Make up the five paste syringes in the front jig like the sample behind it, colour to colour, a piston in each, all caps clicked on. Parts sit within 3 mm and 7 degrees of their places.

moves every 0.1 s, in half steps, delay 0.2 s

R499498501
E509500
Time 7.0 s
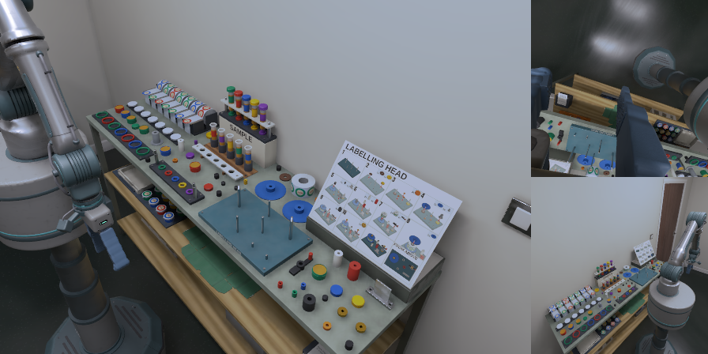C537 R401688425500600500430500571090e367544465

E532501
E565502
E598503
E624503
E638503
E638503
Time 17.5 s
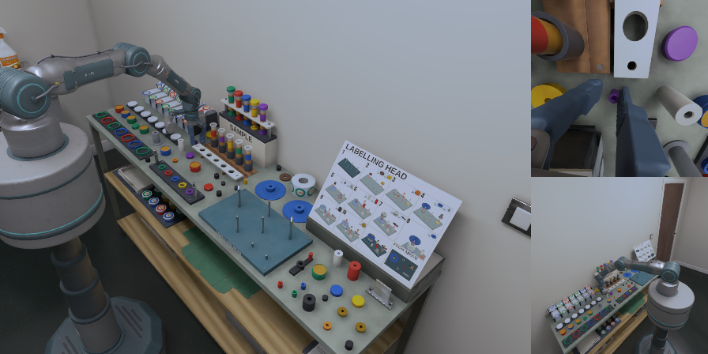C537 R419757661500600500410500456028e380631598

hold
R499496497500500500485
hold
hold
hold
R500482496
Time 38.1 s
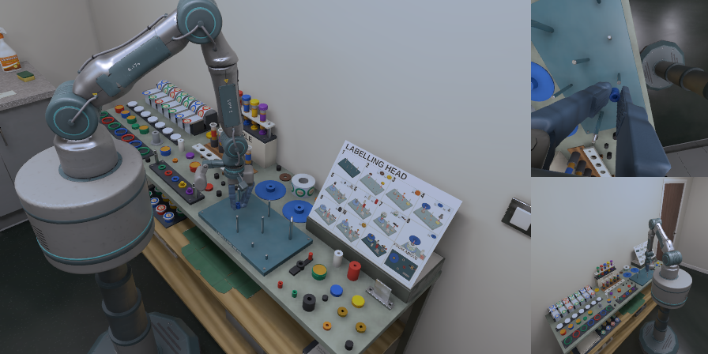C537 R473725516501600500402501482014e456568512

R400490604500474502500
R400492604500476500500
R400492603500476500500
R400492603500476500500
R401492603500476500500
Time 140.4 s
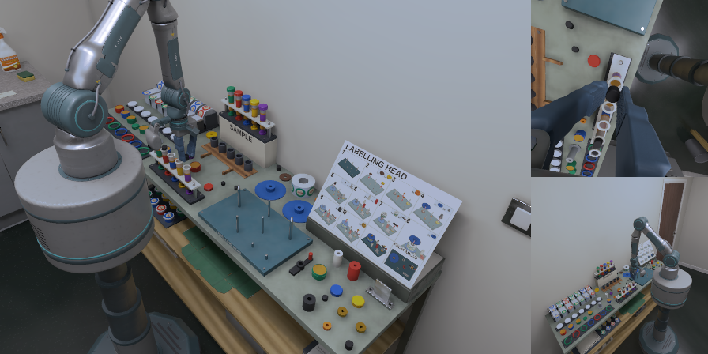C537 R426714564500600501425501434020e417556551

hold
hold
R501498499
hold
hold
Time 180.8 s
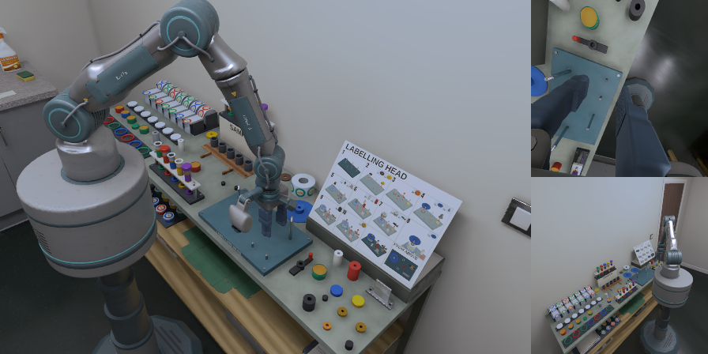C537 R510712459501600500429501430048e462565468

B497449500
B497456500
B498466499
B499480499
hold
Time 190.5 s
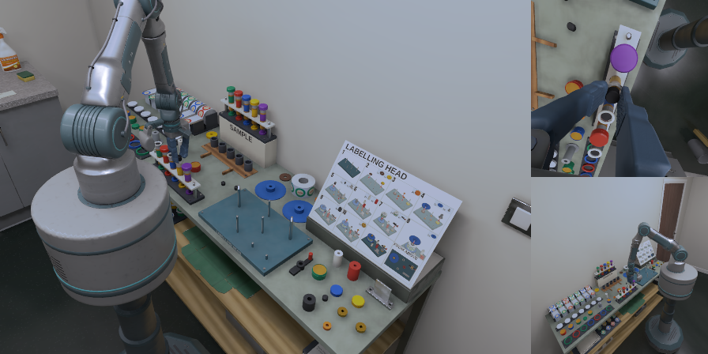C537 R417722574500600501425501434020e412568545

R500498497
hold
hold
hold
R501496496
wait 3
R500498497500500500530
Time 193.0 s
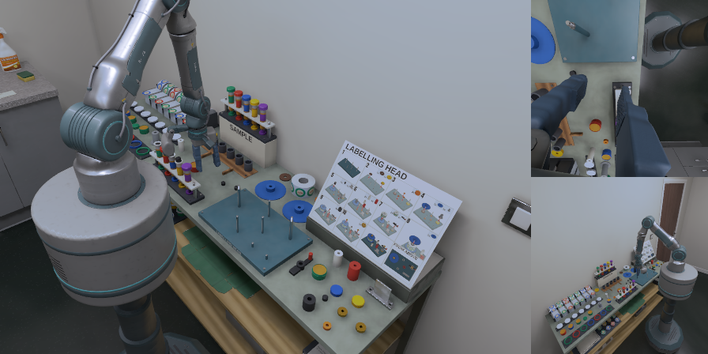C537 R450716546500600501405500467050e439559528

R602518411499546498500
R601518412498548500500
R602518413500548500500
R602518412500550498500
R603518411500550498500
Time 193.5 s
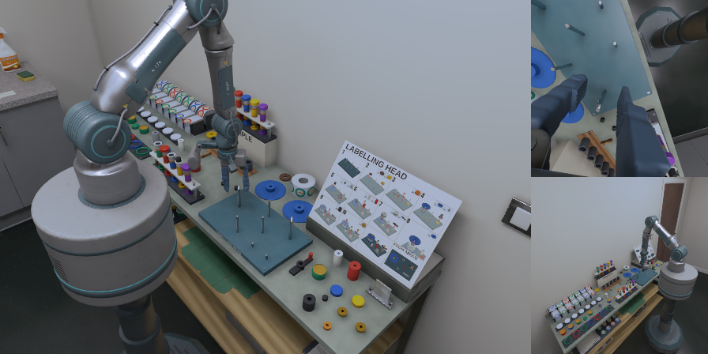C537 R477721523500600501400500509050e463563511

R600518413500550498500
R603516413499550498500
R602518414497550499500
R603518414497548499500
R600518414499546498500
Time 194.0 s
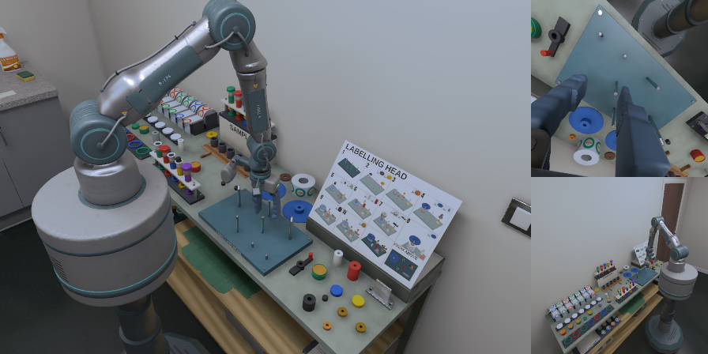C537 R507726497500600501417499556050e480570490

R600516414499546498500
R601516415499544498500
R602518415499542499500
R601522415498538499500
R600524416500536497500
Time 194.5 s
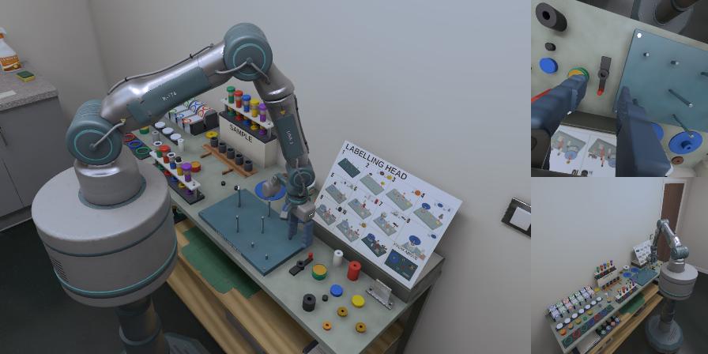C537 R532730477500600501443499582050e490581472

R597532421498532496500
R591542423497530496500
R571552439498522499500
R544556463499514497500
R520544484499508497500
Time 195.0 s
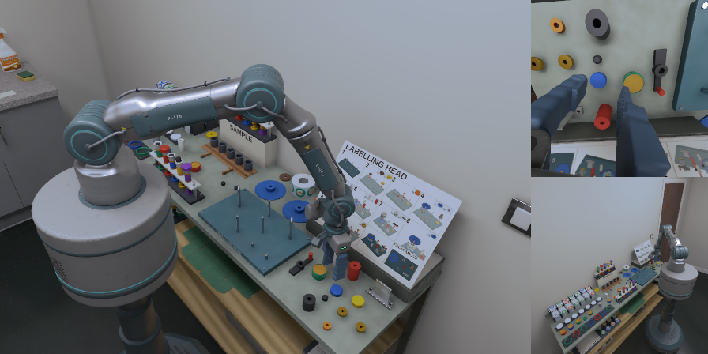C537 R557742455499600501470499595050e498601458

R505520497
hold
hold
hold
hold
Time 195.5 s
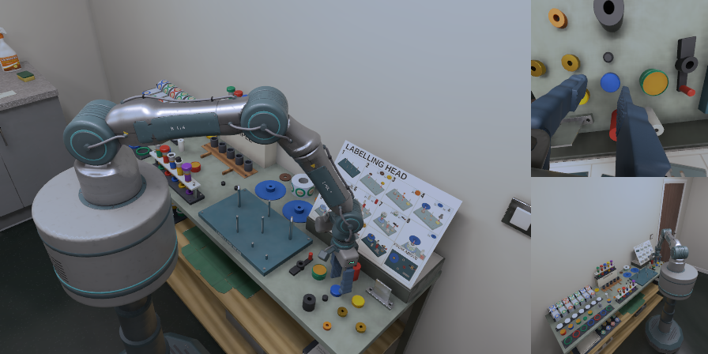C537 R559746454500600500472500596050e499608457

hold
R495496503
R494496505
hold
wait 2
R496516499
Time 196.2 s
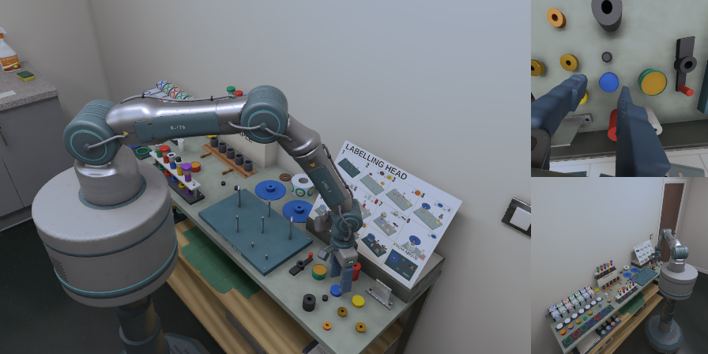C537 R559746455501600500472500596050e499608457

R496534499
R496546499
R498544499
R499532498
R499516496
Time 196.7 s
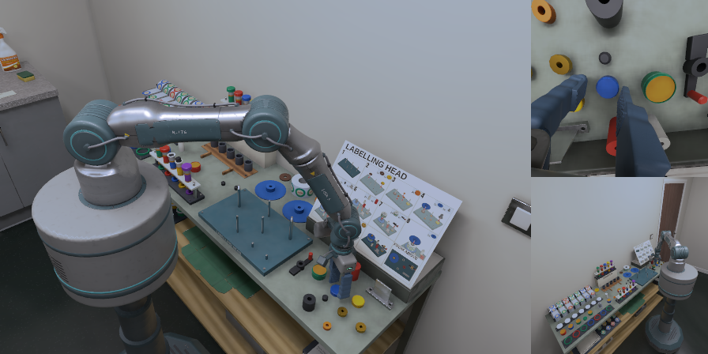C537 R559757454500600500472500596050e500616457

hold
hold
R499500498500500500485
hold
hold
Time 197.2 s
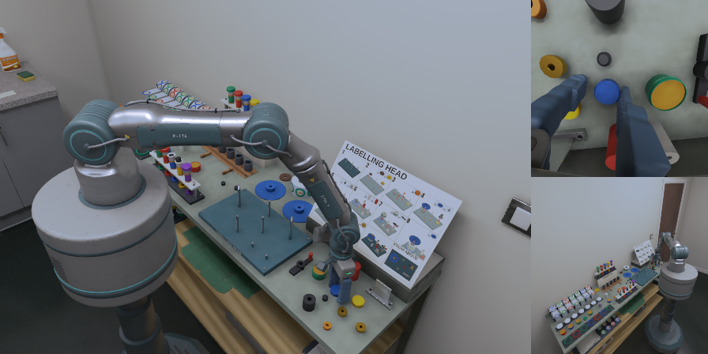C537 R559758454500600501471500596044e500619457

hold
R496494499
R493470502500498500497
R487438509500494500500
R464414529500486500500
R438408549500478500500
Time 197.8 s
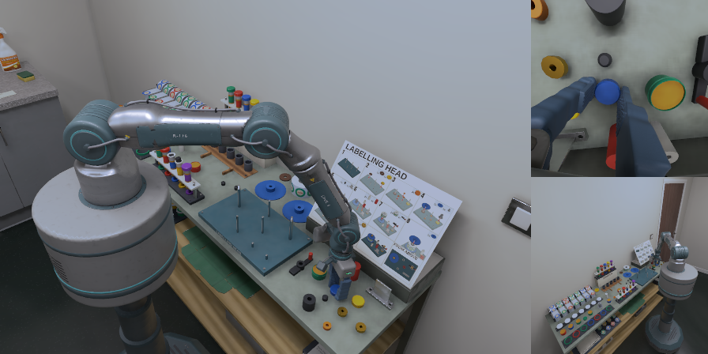C537 R558752454501600501470500595038e499612457

R418420568500474500500
R405438578499472502500
R396456584499468502500
R395466586499464502500
R394472587501462503500
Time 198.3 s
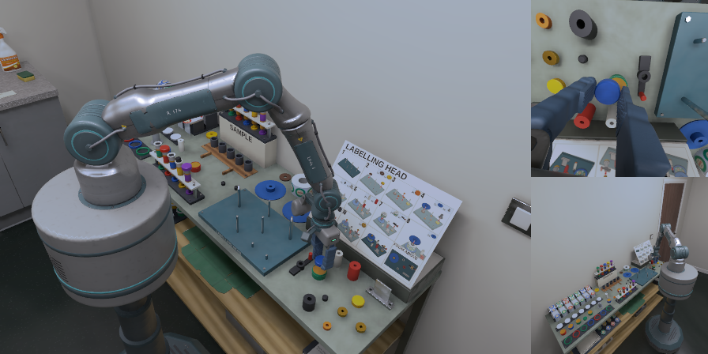C537 R540735470501600500451501587038e492586469

R392474588502462501500
R393474588502460501500
R393474588501458501500
R394476589500456503500
R394476588500454503500
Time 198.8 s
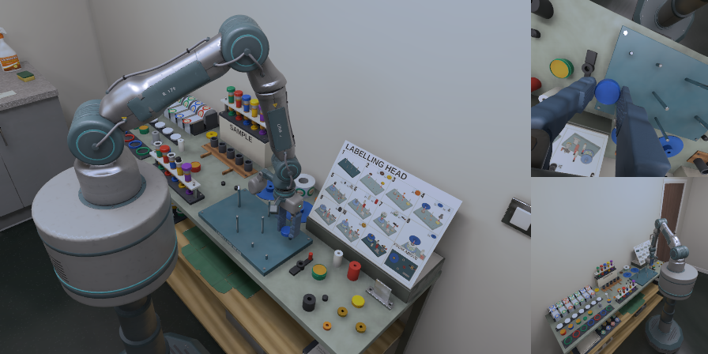C537 R512728493502600500423501564038e482572487

R394476587501454502500
R394474587501454502500
R394474588500454500500
R394476589500454500500
R393476588500456502500
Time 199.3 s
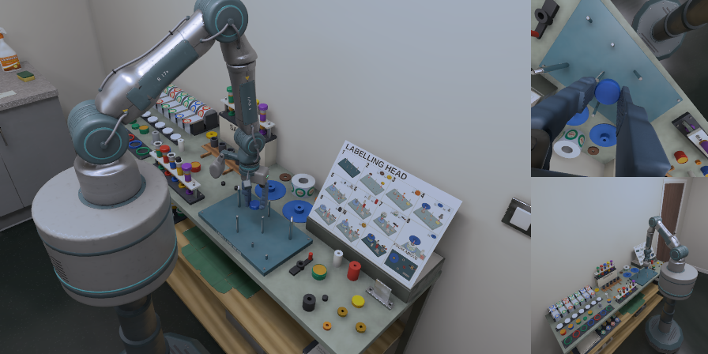C537 R485722517501600500404501527038e466564508

R393476588500456502500
R393476589502456502500
R394476590502456500500
R396474590500458500500
R396474589500460502500
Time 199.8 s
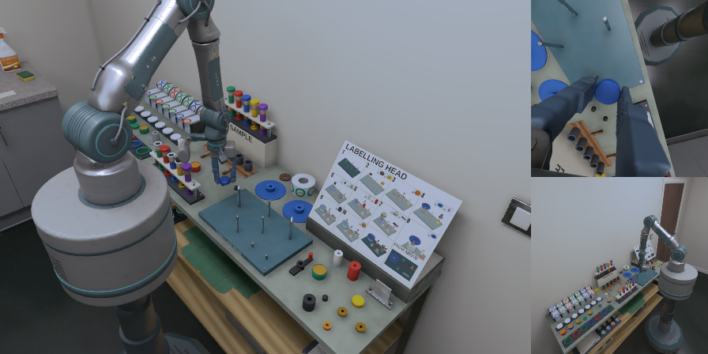C537 R457716540501600501401501487038e442558526

R396476588501462502500
R396478589501464503500
R395478590501466503500
R395484588502468501500
R397496586502472501500
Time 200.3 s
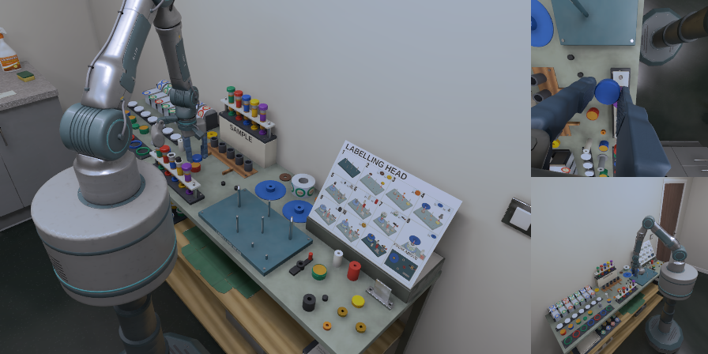C537 R426709566501600500413501450038e417556534

R405510581501476503500
R433528557500484503500
R462540531502490501500
R485530511
R496510505503498503500
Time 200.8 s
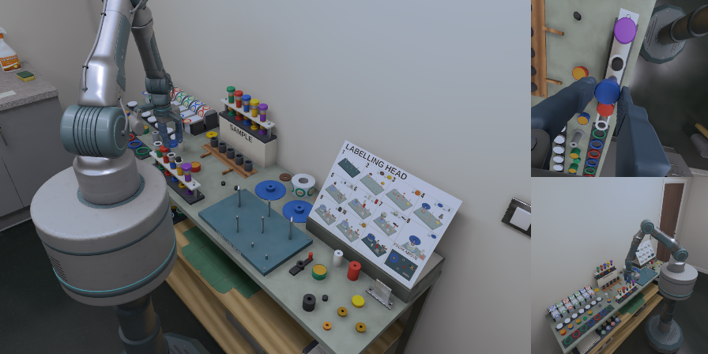C537 R407713583501600500424500435038e403564543

hold
R500496497
R500500497500500500490
R498516496500500500490
R498530496500500500490
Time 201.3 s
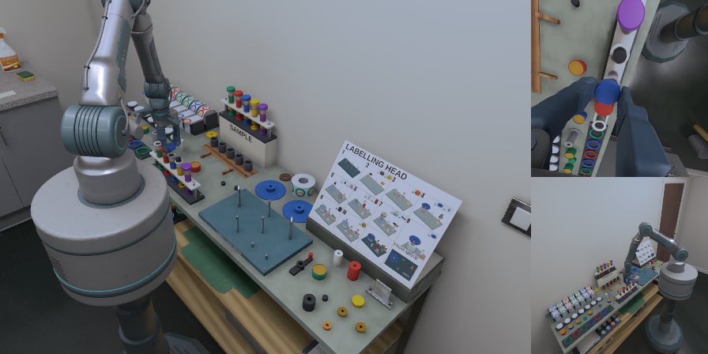C537 R405716584500600501425500434038e403565544

R498532496
R500526497
R500522497
R501520496
R500516497
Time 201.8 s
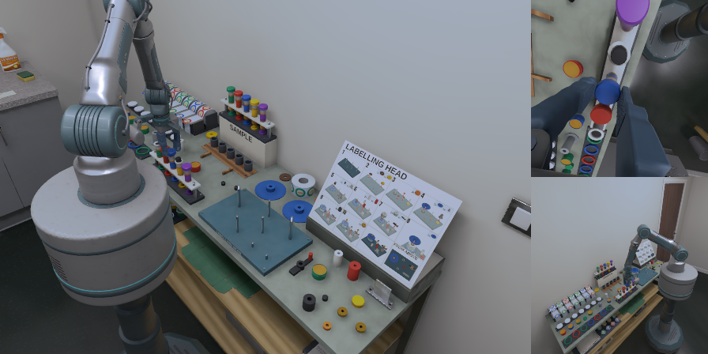C537 R405723584500600500425500434037e403571548

R500516494
R500516497
R500514494499500501500
R500504497
R500496497
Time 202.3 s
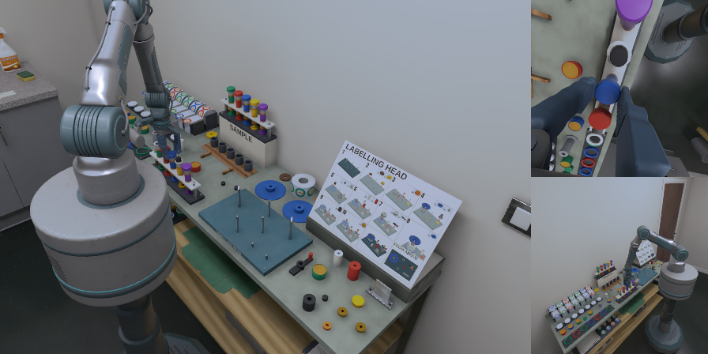C537 R405724584500600501425501434037e403572549

R500494497
hold
R500494494
hold
hold
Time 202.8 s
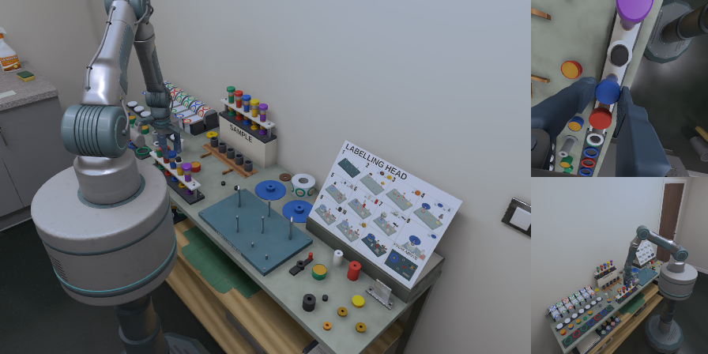C537 R405724584500600501425500434037e403572549

hold
R501496496
R502496494
hold
hold
hold
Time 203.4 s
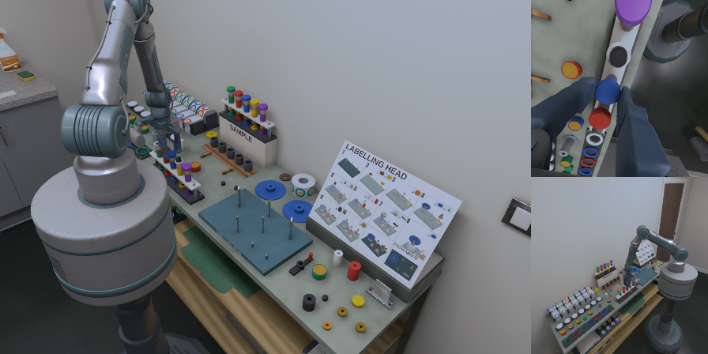C537 R406724583500600501425501434037e404571548

R500496497500500500513
hold
hold
hold
R500486497
R500464494
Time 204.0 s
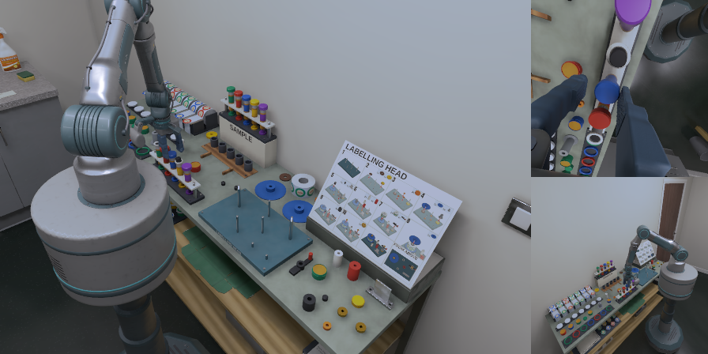C537 R406724583500600501425500434050e404571548

R509444490
R529436480
R549448472
R569476465
R566504468
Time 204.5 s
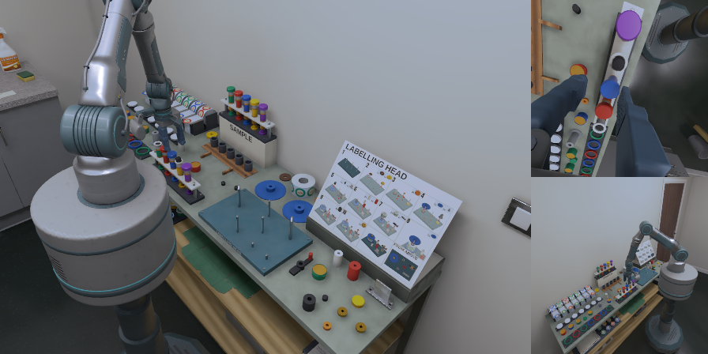C537 R411712580500600501425501434050e407561541

R544526478
R519530488
hold
R500502497
hold
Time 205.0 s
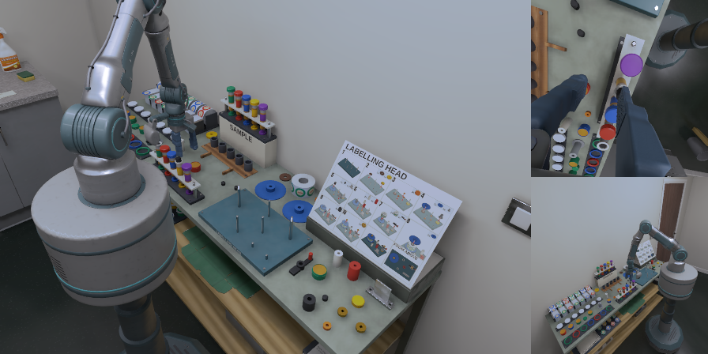C537 R421716576500600501425500434050e415563541

hold
R500500497
R500504497
R500508497
R498508496
R501508496
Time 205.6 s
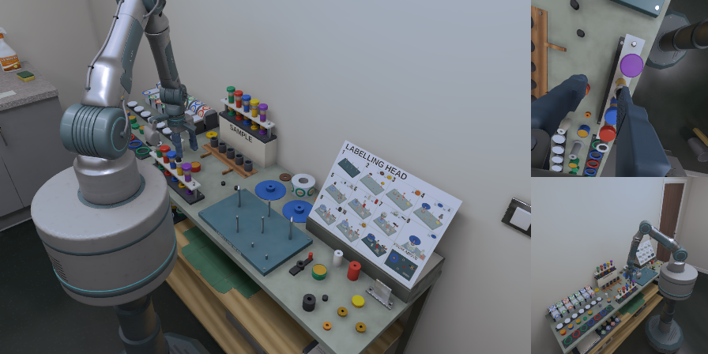C537 R421717575500600501425501434050e415564542

R502508494
R504508496
R501508496
R500508497
R500510497
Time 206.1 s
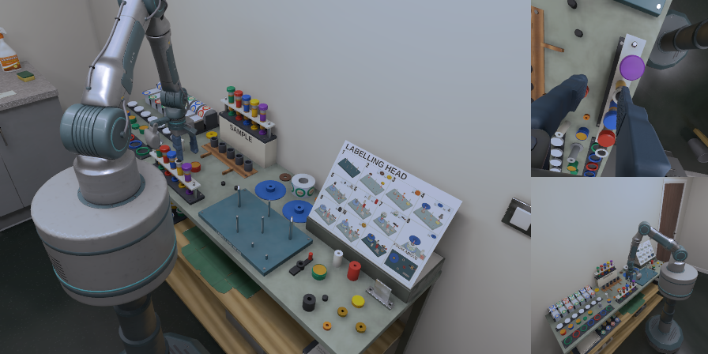C537 R422720575500600501425501434050e415567544

R500506497
hold
hold
R506472490500502500500
R519448479500504500500
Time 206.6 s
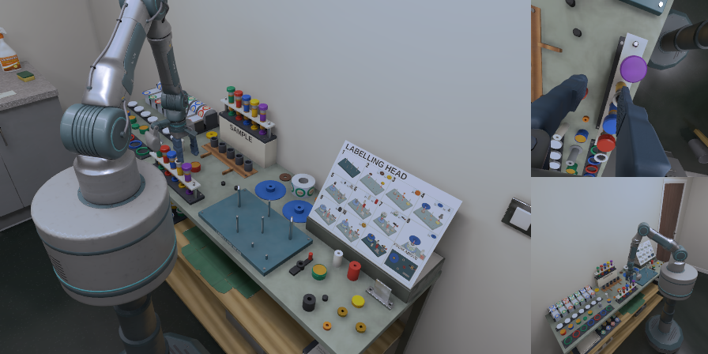C537 R422722575500600501425501434050e416568545

R548446454500506500500
R577464426500510500500
R595482412500514500500
R600494408500516500500
R599504407498518499500
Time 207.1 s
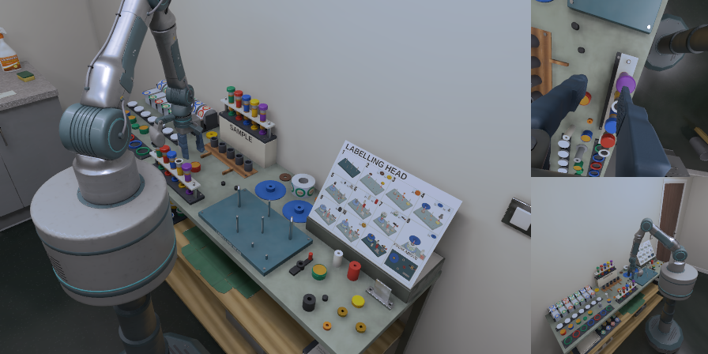C537 R437712562500600501420501440050e426558534

R599508406498518499500
R599510405498520499500
R601510405498520499500
R602512406499522497500
R601512406499522497500
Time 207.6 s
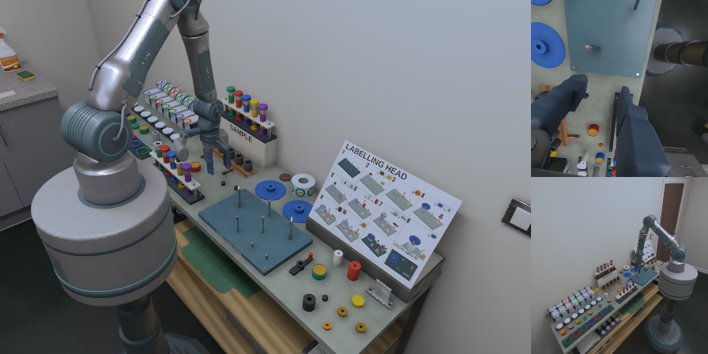C537 R463715537500600501411500454050e449558520

R600512406500524500500
R600512408500524500500
R601512407499524497500
R601512409499524497500
R600510407499524498500
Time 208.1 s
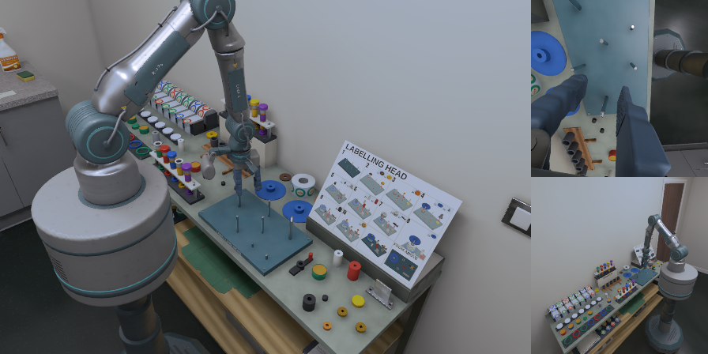C537 R490718513500600501403500474050e469562500

R601510408498524500500
R600512409498524500500
R599512409498524498500
R599512409498524498500
R599510409498524498500
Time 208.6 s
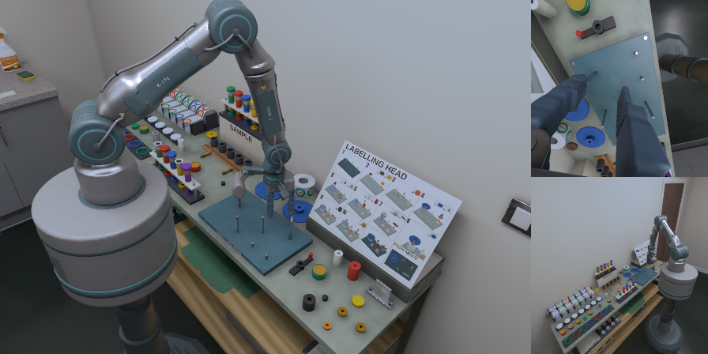C537 R517721489500600501400500495050e482569480

R601510409498522498500
R601510408498520498500
R599514410498520498500
R599516410498520498500
R596526413498518498500
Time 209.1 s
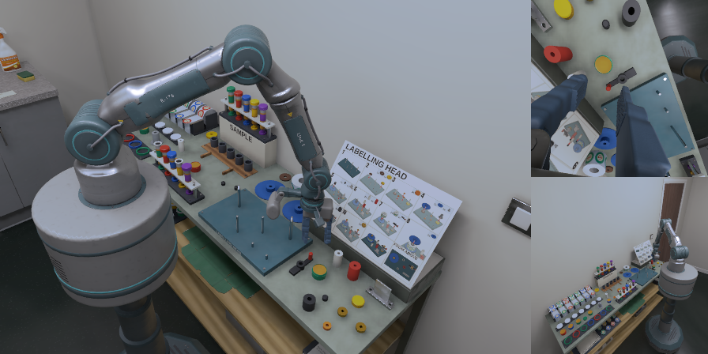C537 R544725464500600501401499515050e491582463

R594536415499516496500
R584558424499514496500
R570574435500512498500
R543576461499510498500
R518564484499506496500
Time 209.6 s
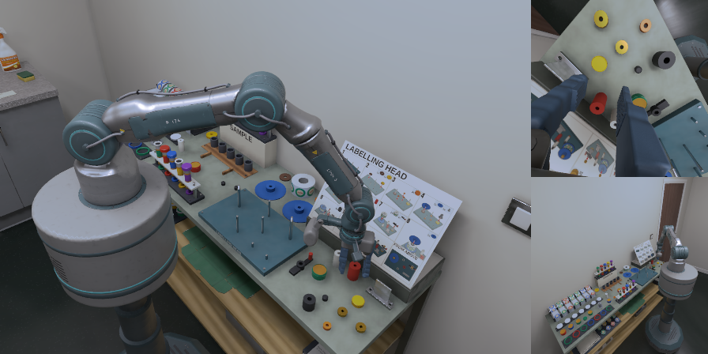C537 R568737443499600501404499529050e498608450

R503536497
hold
R498498501
hold
hold
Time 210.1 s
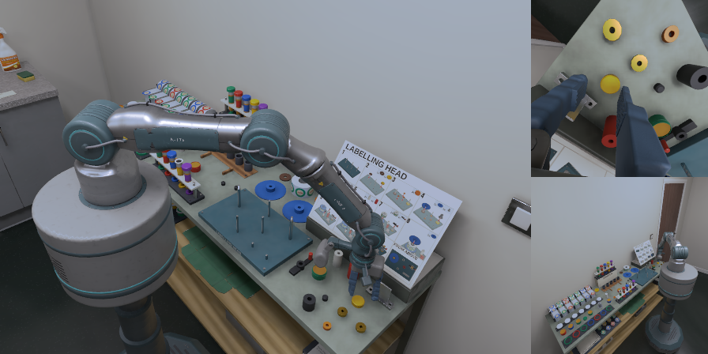C537 R571746440501600501405501532050e499618449

hold
R495496504
R493496504
hold
hold
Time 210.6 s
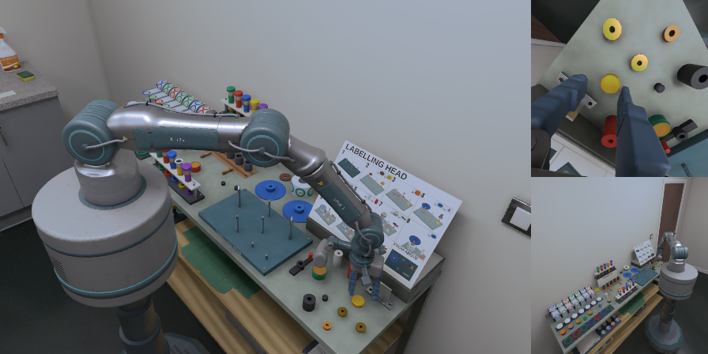C537 R570746441501600501405501532050e499618449

hold
R496514501
R496532501
R496546501
R498544501
R499532498
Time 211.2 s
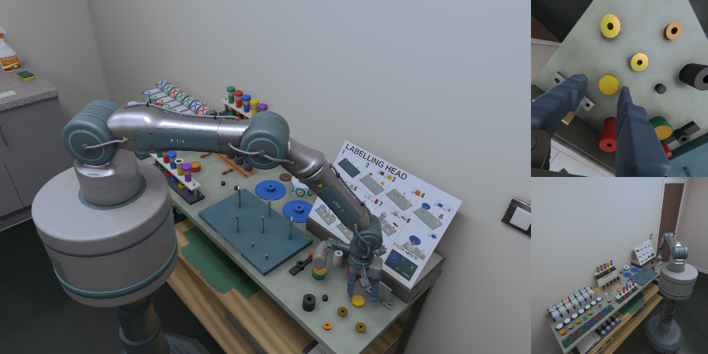C537 R570753441501600501405500532050e500624449

R501516497
hold
hold
hold
hold
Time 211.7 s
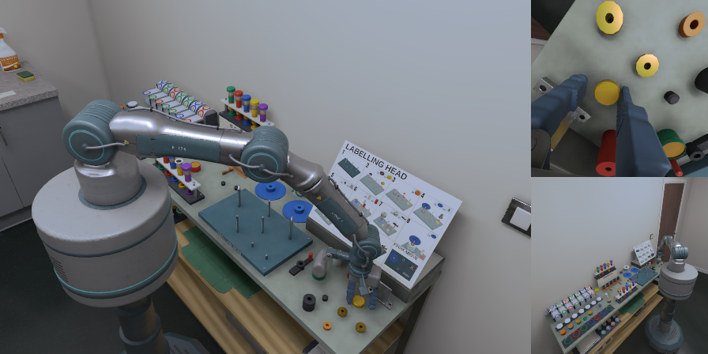C537 R571758441501600501405501532050e500630449

R498498501500500500485
hold
hold
hold
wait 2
R494482502500500500497
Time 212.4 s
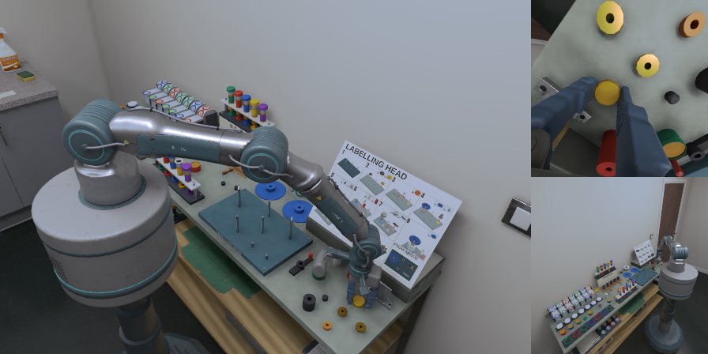C537 R571758441501600500405500532038e499630449

R491454505500498500500
R477424518499494498500
R450408539500490500500
R425412561500488500500
R407428576501486502500
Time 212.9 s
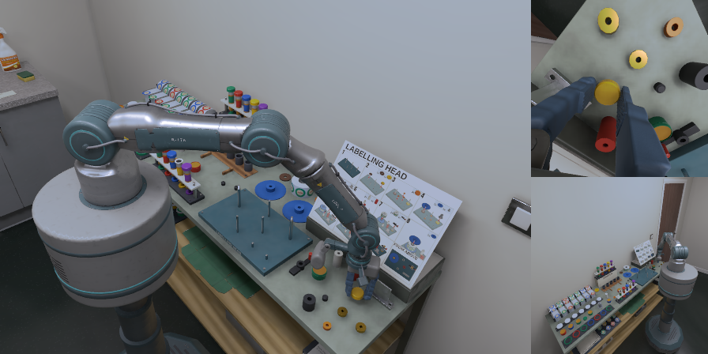C537 R564742447501600500404501527038e499612452

R398448585501484502500
R395462588500482502500
R391468589500482502500
R391472589500480502500
R391474589500478502500
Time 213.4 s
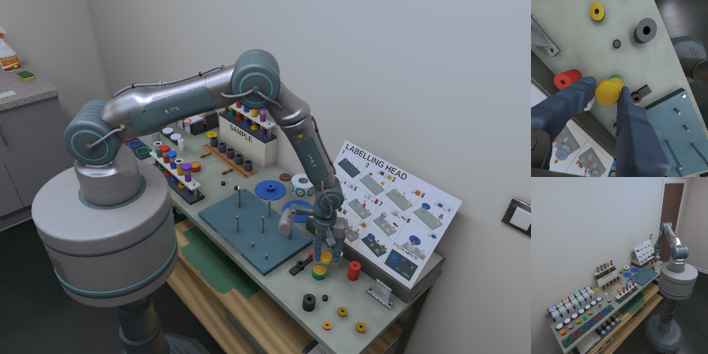C537 R540732467502600500401502514038e492585465

R390476591500478502500
R391476590500478502500
R391476589502476502500
R391474589502476502500
R393474590500476502500
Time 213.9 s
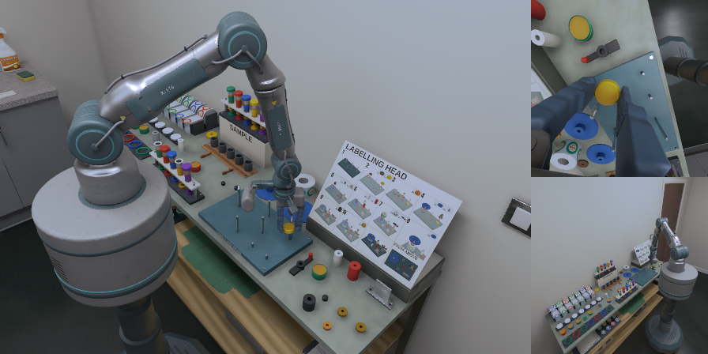C537 R509725493502600500400502491038e482571483

R393476590500476502500
R392476590502476502500
R391476590502476502500
R393476590500476502500
R393476591499476502500
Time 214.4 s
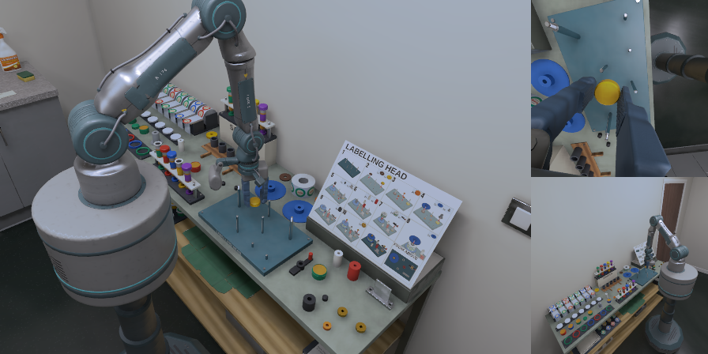C537 R484719514501600500404501472038e467562504

R392476591502478501500
R393476591502478501500
R392476590500478500500
R392474592502480501500
R391476591501480503500
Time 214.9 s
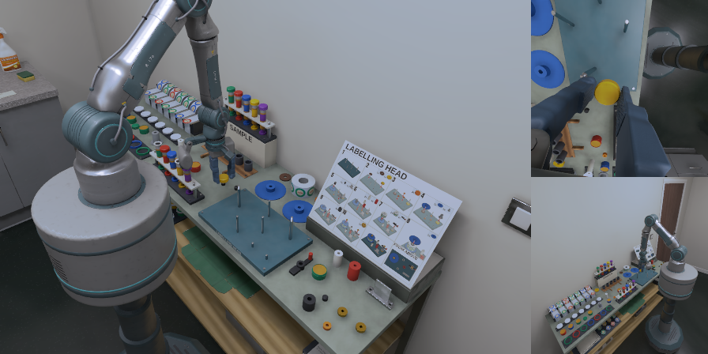C537 R453713540501600500413501451038e443556522

R393478590501480503500
R394480591502482501500
R394490590502484501500
R396502587500486503500
R415520573500490503500
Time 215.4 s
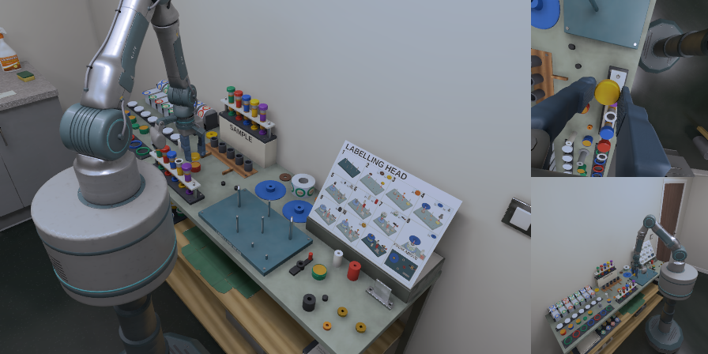C537 R425709564501600500422501438038e419554533

R445538548502494501500
R473538522502496501500
R492520506
hold
hold
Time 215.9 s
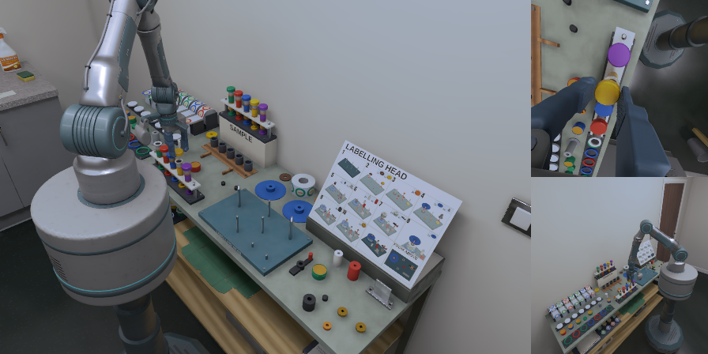C537 R415716573501600500425500434038e410562541

hold
R499498499
hold
R501498496
hold
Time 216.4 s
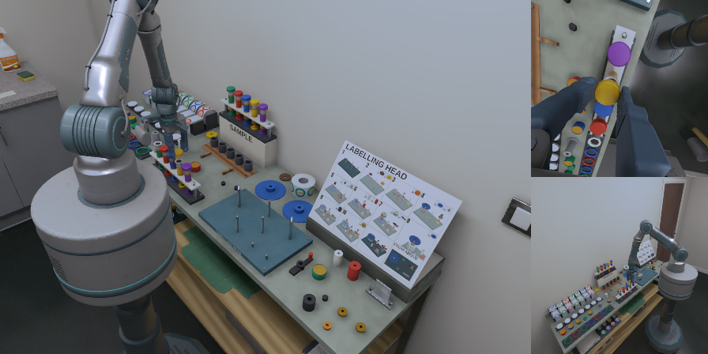C537 R415716573500600500425501434038e410562541

hold
hold
R500516494500500500490
R500534494500500500490
R500534497500500500490
